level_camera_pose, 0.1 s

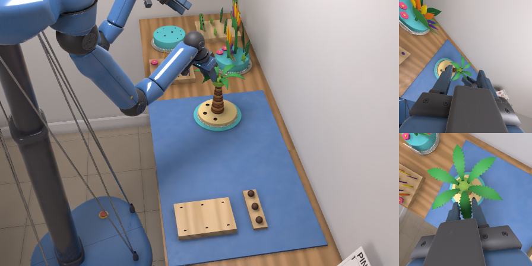R 44 1119 1541, 27 91 32, 75 1 -66, 30. L -58 925 1730, 79 60 -12, 40 -65 -64, 60. Base. Camera 2193, 0 68 73, 100 0 0
R511780635527591532575501434030 L485731683579560488540435436060 B500500500

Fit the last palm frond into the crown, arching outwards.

R511781635527591532575501434026 L485731682
